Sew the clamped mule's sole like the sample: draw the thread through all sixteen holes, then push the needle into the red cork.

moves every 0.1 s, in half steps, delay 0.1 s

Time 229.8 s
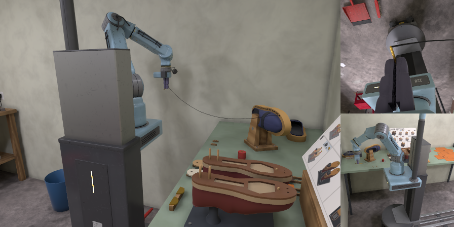C514 R497552591500600500590500456002e427462570

R581522417502534500500e572504527
R588522409502538498500e585506525
R592522406506538494500e591506518
R588524405515538485500e588496502
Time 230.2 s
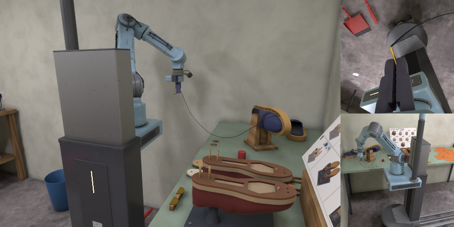C514 R515557573500600501575500434002e442463575

R582524403522538473500e585486485
R572520406522534469500e584474465
R562518410518532471500
R562520402514534475500
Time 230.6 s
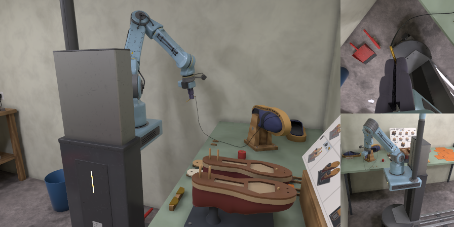C514 R533563550523596514552500415002e467459570

R565520396509536481500
R569522394507538482500
R571524390505538482500
R569524390505538478500
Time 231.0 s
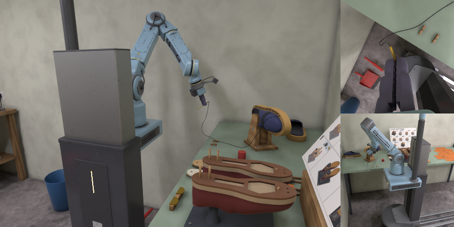C514 R546567530538592512530500405002e484462568

R567522392506538472500
R569522392504538464500e612584497
R571522392501538456500
R566520400497534448500
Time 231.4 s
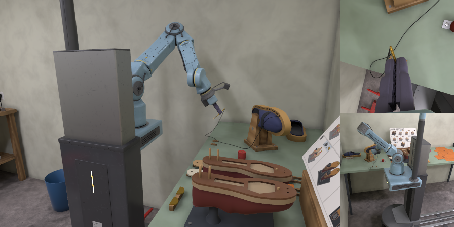C514 R561572506559581501501500400002e509476566

R560518408494532439500
R553520419490528437500
R547522429488524439500
R533534450489516447500e544666505
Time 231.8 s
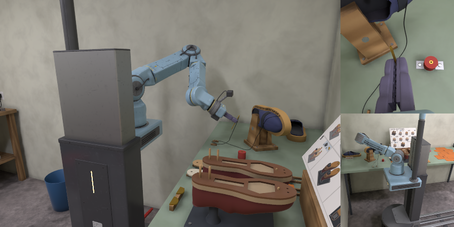C514 R573576486585548480478499403002e529504566

R518550475489506455500e524660507
R503560486492500471500e534580464
R497550492497498486500e556462403
R502518496499500488500e561386358
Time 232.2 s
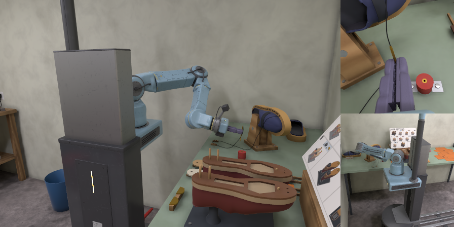C514 R575588479594522473472499404002e542528557

R510494507499500488500e538398378
R510488507e514446441
Re503484484
R502500504500498500500
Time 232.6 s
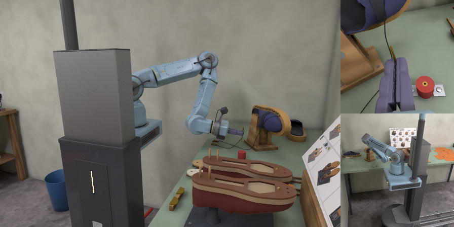C514 R577587480595516473472500404002e547514541

R500500502
hold
hold
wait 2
R499504492
